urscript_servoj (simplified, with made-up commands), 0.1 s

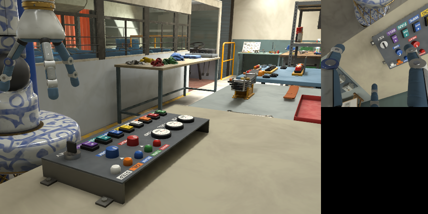R joints 26 -5 4 116 0 69 -52, 360 -120 220, 0 -1 -100, 87 50 -1, 142, tips 0 -83 146, 71 41 147, -71 41 147. Torso joints 495. Base. Camera 846 -513 322, -46 85 -24, 88 48 1
servoj([0.4554, -0.0859, 0.0746, 2.0227, -0.0017, 1.2032, -0.9012])
rq_move(0)
set_thumb([0.000, -0.083, 0.146])
set_index([0.071, 0.041, 0.147])
set_middle([-0.071, 0.041, 0.147])
set_torso([0.495])
set_base([0.000, 0.000, 0.0000])

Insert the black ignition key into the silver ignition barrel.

halt
